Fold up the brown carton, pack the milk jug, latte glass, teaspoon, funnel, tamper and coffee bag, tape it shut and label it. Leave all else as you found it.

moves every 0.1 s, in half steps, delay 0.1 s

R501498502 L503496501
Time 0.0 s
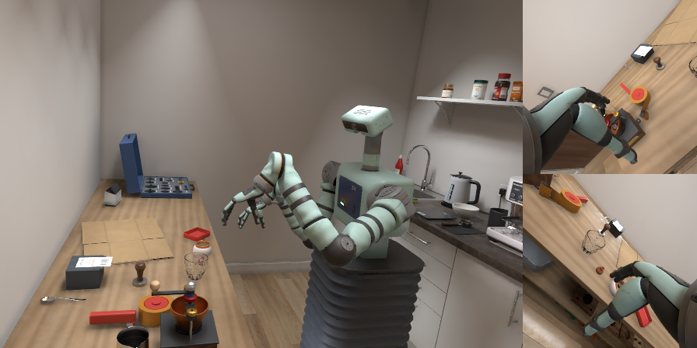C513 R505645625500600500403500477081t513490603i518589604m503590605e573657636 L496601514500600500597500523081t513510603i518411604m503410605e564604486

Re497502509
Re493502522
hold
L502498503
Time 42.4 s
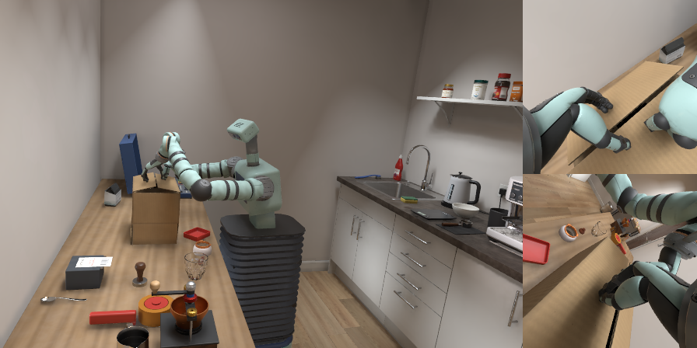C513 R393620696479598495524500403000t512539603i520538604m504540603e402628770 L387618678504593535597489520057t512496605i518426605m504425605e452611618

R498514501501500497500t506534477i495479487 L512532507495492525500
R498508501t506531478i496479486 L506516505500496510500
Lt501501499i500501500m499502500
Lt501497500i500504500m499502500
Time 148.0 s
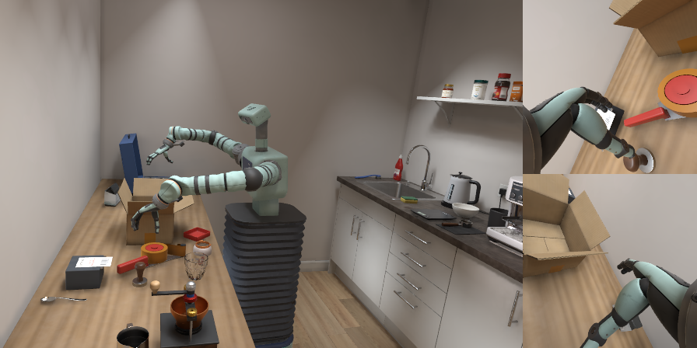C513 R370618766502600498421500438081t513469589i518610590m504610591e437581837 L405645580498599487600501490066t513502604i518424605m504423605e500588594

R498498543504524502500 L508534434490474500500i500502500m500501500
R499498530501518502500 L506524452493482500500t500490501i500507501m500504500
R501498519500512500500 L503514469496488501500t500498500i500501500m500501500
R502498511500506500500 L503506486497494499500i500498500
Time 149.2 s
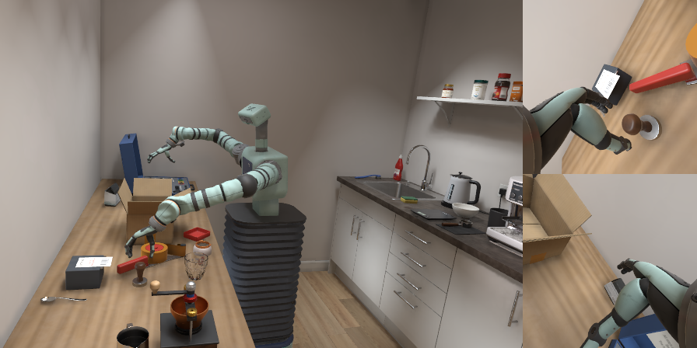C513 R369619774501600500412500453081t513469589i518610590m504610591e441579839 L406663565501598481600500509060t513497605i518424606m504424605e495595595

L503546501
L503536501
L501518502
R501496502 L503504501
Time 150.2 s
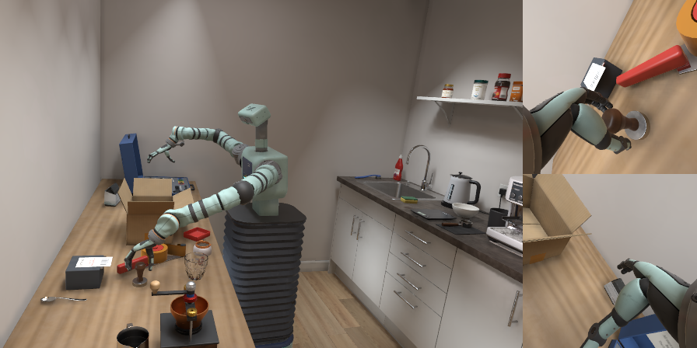C513 R369619774501600500412500453081t513469589i518610590m504610591e441579839 L406672565501598481600500509057t513495605i518426606m504426605e493601596

Lt500496500i500504500m500505500
Lt500496500i500504500m500505500
Lt500496500i500504500m500505500
Lt500496500i500505500m500505500
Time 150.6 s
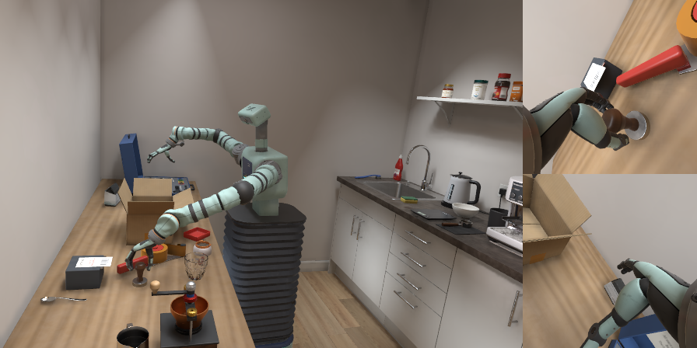C513 R369619774501600500412500453081t513469589i518610590m504610591e441579839 L406672565501598481600500509044t513489605i518431606m504433605e493601596

Lt500496500i500505500m500505500
Lt500496500i500505500m500505500
Lt500496500i500506500m500505500
Lt500496500i500506500m500505500
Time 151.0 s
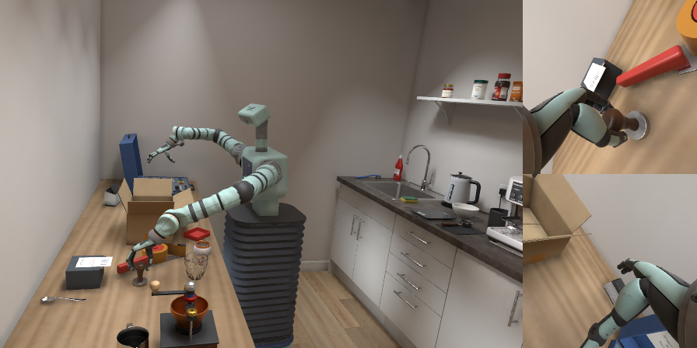C513 R369619774501600500412500453081t513469589i518610590m504610591e441579839 L406672565501598481600500509034t513485605i517437606m504439605e493601596

Lt500496500i500506500m500506500
Lt500498499i500503499m500501499
Lt500490498i500507498m500503498
Lt501482496i500511497m500505498
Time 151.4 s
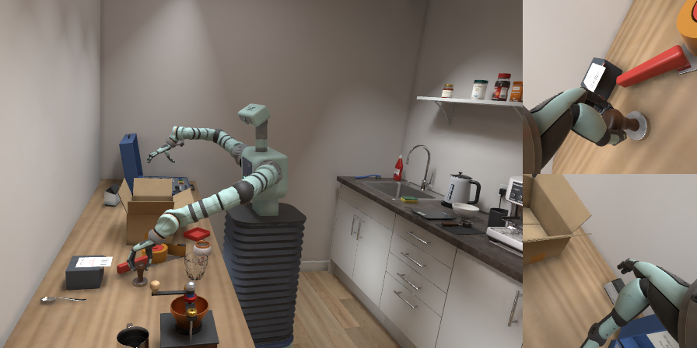C513 R369619774501600500412500453081t513469589i518610590m504610591e441579839 L406672565501598481600500509028t513483604i518442605m504442605e493601596

Lt502479495i500513497m500506498
Li499514496m500507498
L502492503t502480495
L501474504m500507498
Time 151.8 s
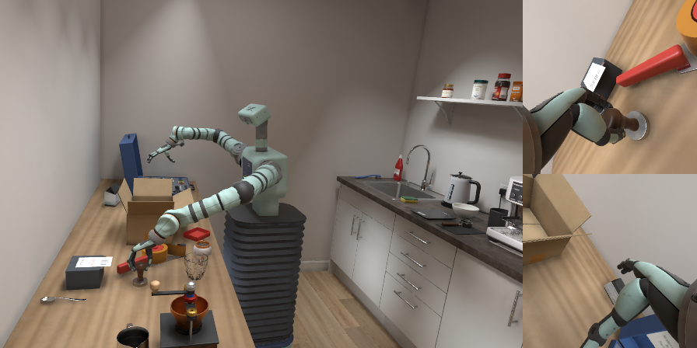C513 R369619774501600500412500453081t513469589i518610590m504610591e441579839 L406672565501598481600500509026t513481604i518442605m503443605e493601596

L498450508
L496436522500504500500
L491430540500510500500
L487426555502516499500
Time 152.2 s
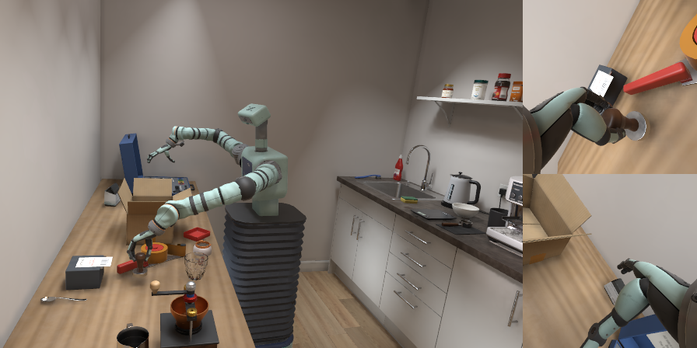C513 R369619774501600500412500453081t513469589i518610590m504610591e441579839 L405660569501598481600501506025t513481604i517442605m503443605e495594595

L482424566503518501500e497464502
L479424572503520501500e491468504
L479424572502520499500e487472506
L479424572502520499500e484474509
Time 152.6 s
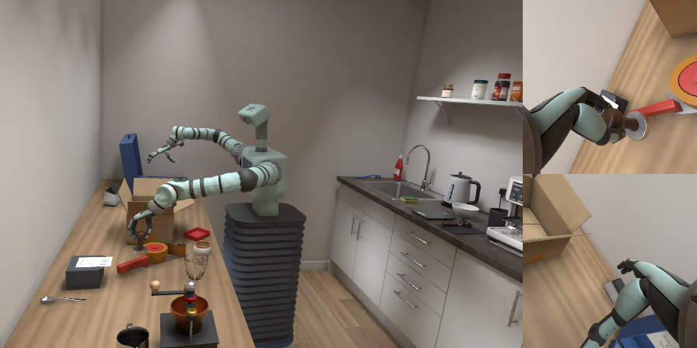C513 R369619774501600500412501453081t513469589i518610590m504610591e441579839 L400644584498598482600500491025t513481604i517442605m503443605e495586595

L479424572503520501500e482476510
L479422572503520501500t500480494i500515496e479476512
L481424571503520501500e477478513
L480424570503520501500e473476514
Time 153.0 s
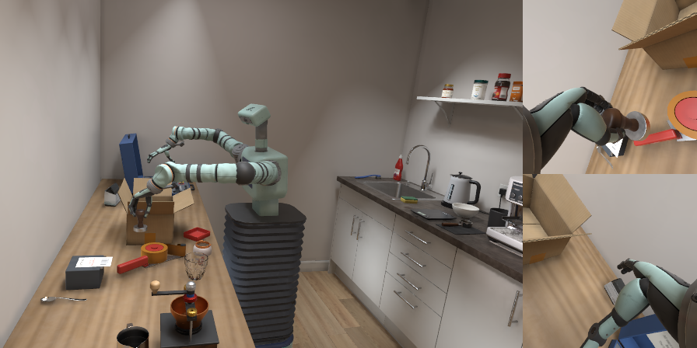C513 R369619774501600500412501453081t513469589i518610590m504610591e441579839 L395630598496599484597500478025t513481604i518442605m503443605e493582597

L479424572500520500500
L479426572500520500500
L479428572503520501500
L479436575501518502500
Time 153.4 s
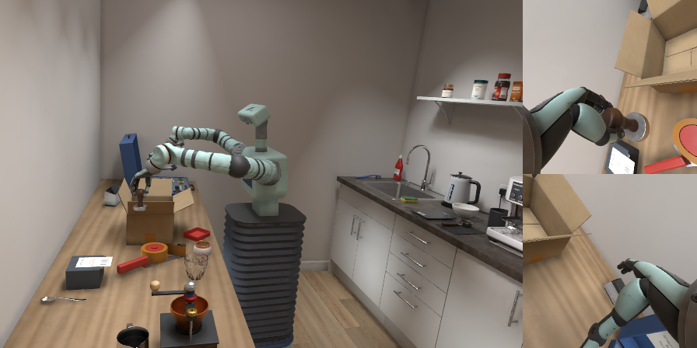C513 R369619774501600500412500453081t513469589i518610590m504610591e441579839 L389613616493599486592501461025t512480604i518442606m503443605e485575602

L478448581500518500500
L477468586500520500500t503482495
L473488591499520503500e452498536
L471506592499520503500e453502537
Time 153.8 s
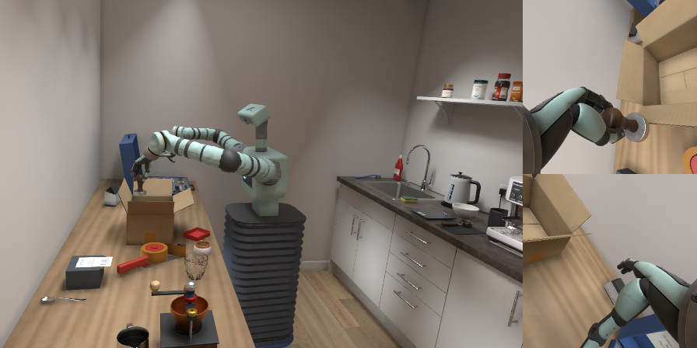C513 R369619774501600500412500453081t513469589i518610590m504610591e441579839 L382606635491599486585501448025t513480604i518442606m503444605e475573609

L473516591500520500500e451510541
L476524592501520502500e451516541
L476534589499518503500
L475536587499518503500
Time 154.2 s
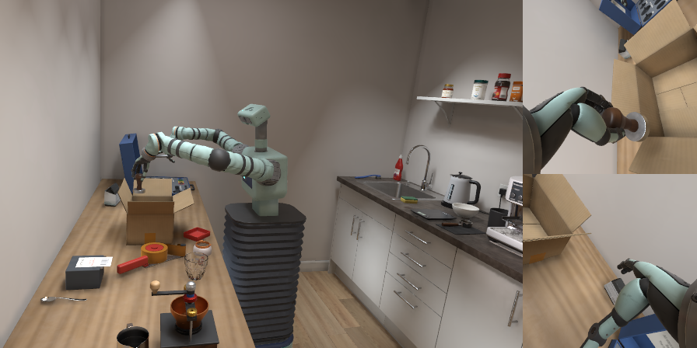C513 R369619774501600500412500453081t513469589i518610590m504610591e441580839 L375613656488598487576501435025t513480604i518442606m503444605e464576618

L476536589500520500500
L475536587498520501500
L476540585499520503500
L482540573499518503500
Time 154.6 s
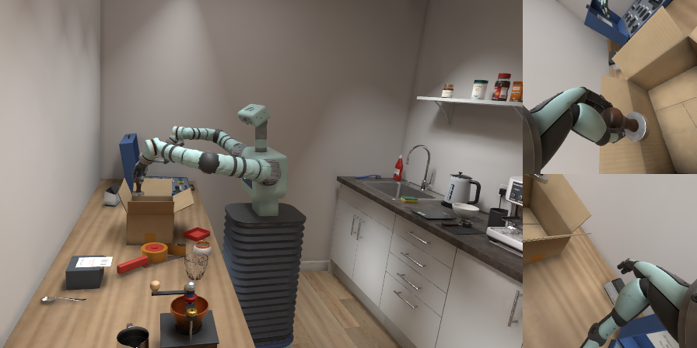C513 R369619775501600500412500453081t513469589i518610590m504610591e441579839 L368622675486598489565500424025t513480604i518442606m503444605e454583630

L486538558499514503500
L491528540499510503500
L495516525500506500500
L500504510500504500500
